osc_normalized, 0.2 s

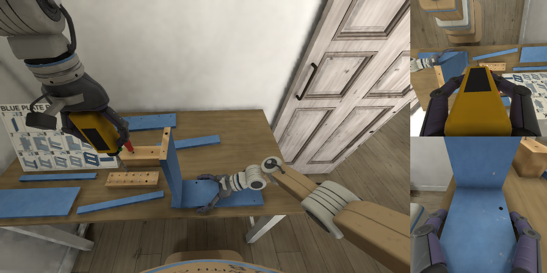R 373 9 13, 1 84 -54, 100 -1 1, 121, tips 0 -69 146, 0 69 146. L 331 200 400, -3 0 -100, 0 100 0, 35, tips 0 26 145, 0 -26 146. Base. Camera 95 -2 674, 66 -2 -75, -4 -100 0

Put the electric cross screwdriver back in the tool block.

[0.000, 0.000, 0.000, 0.000, 0.000, 0.000, -0.93, 0.000, 0.000, 0.000, 0.000, 0.000, 0.000, 0.000, 0.000, 0.000, 0.000, 0.000, 0.000, 0.69, 0.000, 0.000, 0.000, 0.000, 0.000, 0.000, 0.000, 0.000, 0.000]
